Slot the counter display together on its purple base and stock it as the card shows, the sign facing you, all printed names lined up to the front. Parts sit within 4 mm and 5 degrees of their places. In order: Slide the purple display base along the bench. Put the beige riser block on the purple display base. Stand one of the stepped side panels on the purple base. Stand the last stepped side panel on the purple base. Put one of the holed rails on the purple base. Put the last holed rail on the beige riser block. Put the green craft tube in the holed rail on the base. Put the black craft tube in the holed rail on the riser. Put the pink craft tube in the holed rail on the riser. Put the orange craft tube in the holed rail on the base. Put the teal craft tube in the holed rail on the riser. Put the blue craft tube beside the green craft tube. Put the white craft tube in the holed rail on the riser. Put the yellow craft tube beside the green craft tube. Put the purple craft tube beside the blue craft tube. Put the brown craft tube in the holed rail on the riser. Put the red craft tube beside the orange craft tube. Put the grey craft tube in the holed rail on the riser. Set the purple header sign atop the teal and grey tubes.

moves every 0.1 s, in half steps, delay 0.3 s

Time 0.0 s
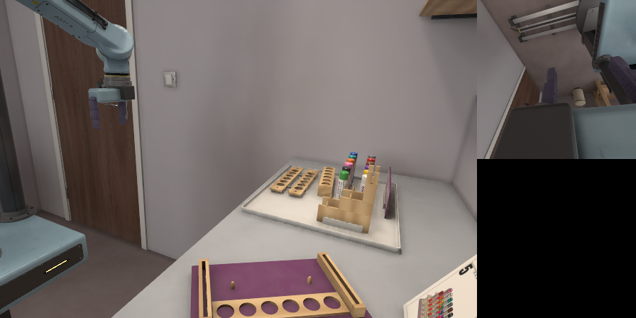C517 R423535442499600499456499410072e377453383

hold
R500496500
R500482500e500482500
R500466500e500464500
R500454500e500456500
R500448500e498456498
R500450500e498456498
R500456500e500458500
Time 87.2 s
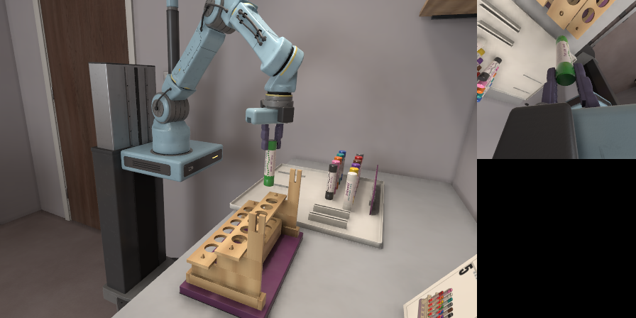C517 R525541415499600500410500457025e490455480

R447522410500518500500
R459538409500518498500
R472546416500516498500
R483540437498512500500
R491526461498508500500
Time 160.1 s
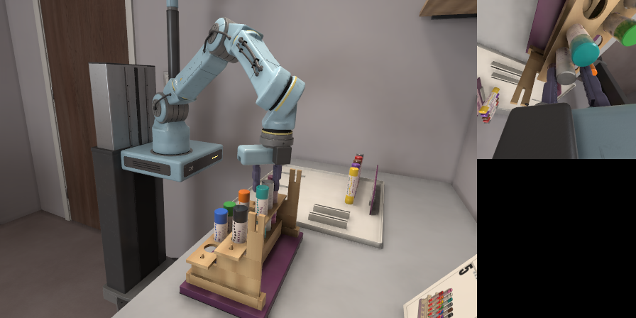C517 R524558390499600501403500474033e496476460

R552444548500496500500
R567454559500496500500
R571466563500496500505
R573482565
R577498568502496500497
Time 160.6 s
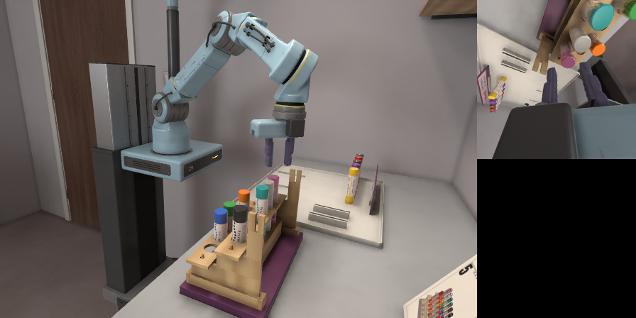C517 R532544397500600500404500472033e497471466

R575514566502496500500
R571524565500496500500
R573530565500496500500
R573530565500496500500
R571530563500496500500
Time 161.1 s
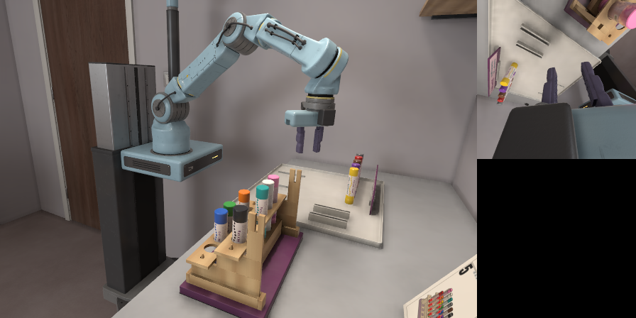C517 R552543415500600501405500469035e505470477

R571532565500496498500
R573532567500496498500
R573530565500496500500
R573530565
R571532565500496500500
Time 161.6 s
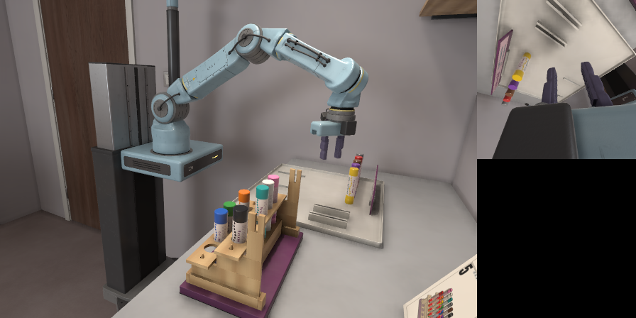C517 R572552432500600500406500465035e515475486

R569530561
R565528557500498498500
R547520543500498498500
R528512526
R513506511
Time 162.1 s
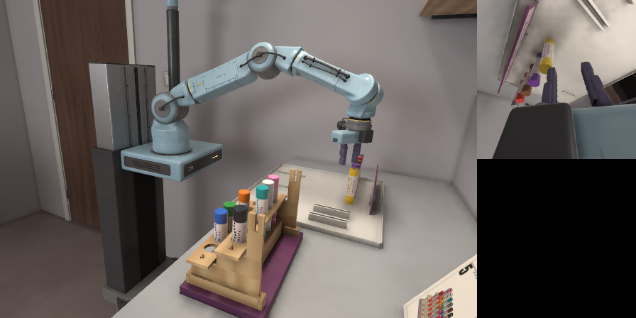C517 R592560450500600500407500462035e525487493

R504502504
hold
hold
hold
hold
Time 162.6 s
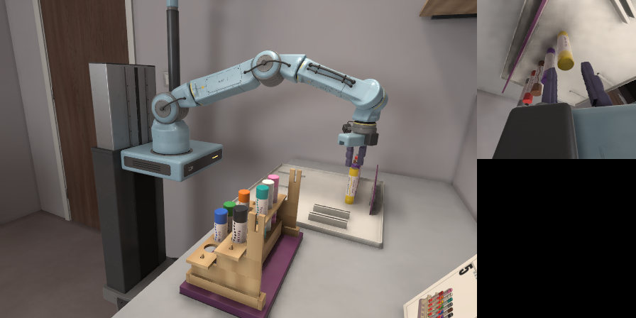C517 R598562455500600500408500462035e529493496

hold
R500512498500498502500
R500524498
R500534498500500502500
R500536498
R500528498
R498514498
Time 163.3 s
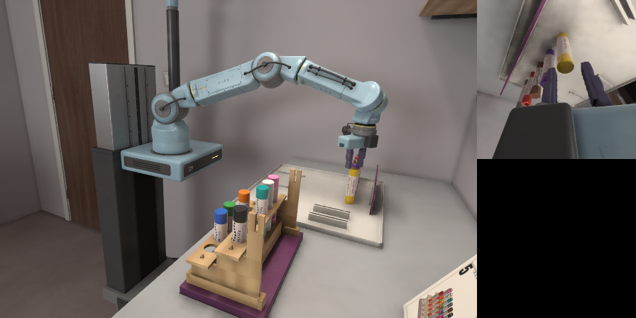C517 R598565455499600500408499461035e529495495

R498506500
hold
hold
R500500500502500502465
hold
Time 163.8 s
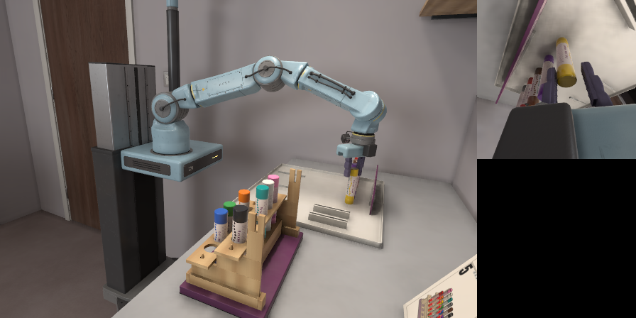C517 R597571454499600500408499461035e530497495

R500500500500500500500
hold
hold
hold
R500492498
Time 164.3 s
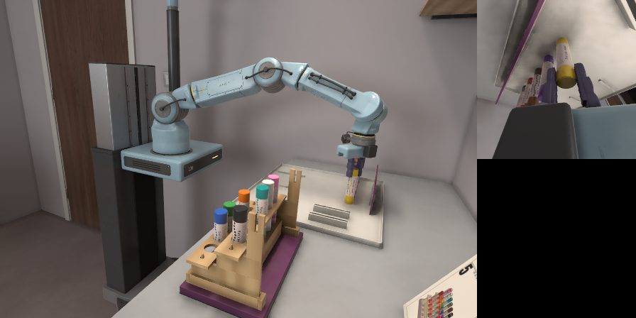C517 R597571454498600501408499461025e530498494

R500482500
R500468500
R494456496
R462456475
R426464453500502500500e466428497
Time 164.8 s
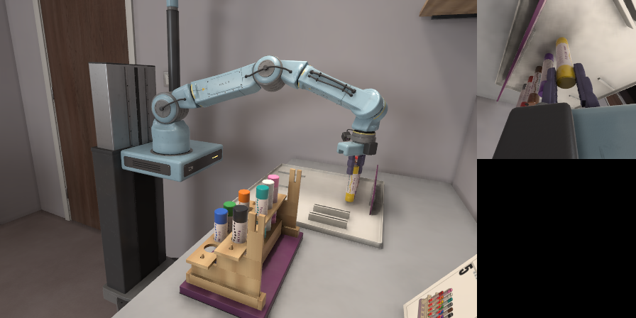C517 R597568454498600501408499461025e530497494

R412468445500504500500
R411468443
R411468443500502500500
R409468443500504500500
R410468445
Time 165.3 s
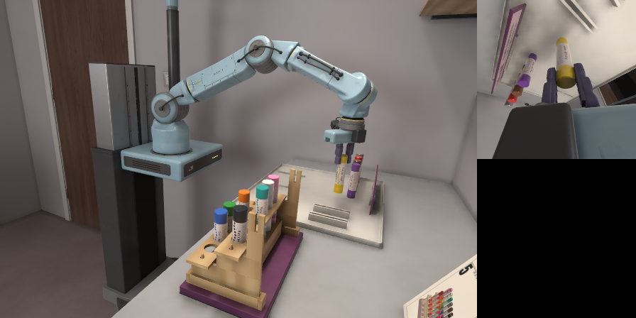C517 R582558445499600501407499463025e523482493

R409466443498504502500
R411466443
R411468443500502500500
R412470445500502500500
R409468443500504500500
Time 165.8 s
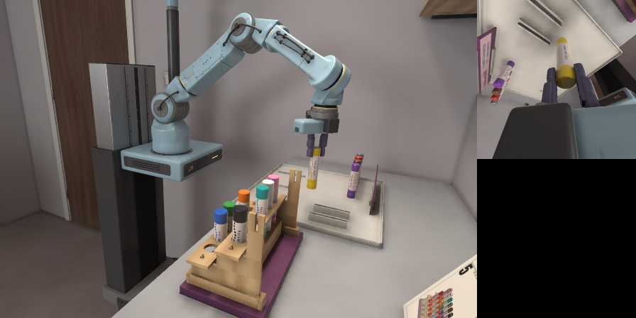C517 R556548429499600500406499466025e510468488

R412468445
R413468442500502500500
R409468443500504500500
R409466443
R411468443500502500500
